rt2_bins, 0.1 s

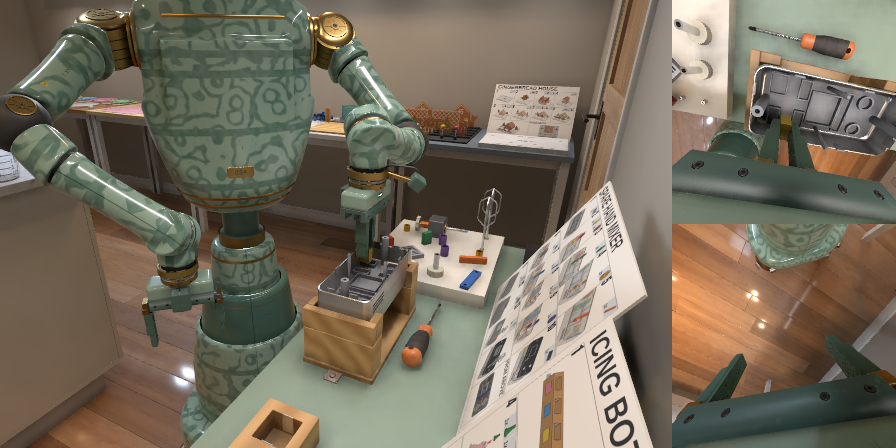R 386 -140 774, 0 0 -100, 0 100 0, 110. L 458 188 942, 0 0 -100, 71 -70 0, 13. Base. Camera 1118 -67 1283, -88 27 -38, 29 96 0

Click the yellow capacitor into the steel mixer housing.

0 128 128 128 128 128 128 0 126 130 128 128 128 130 254 128 128 128
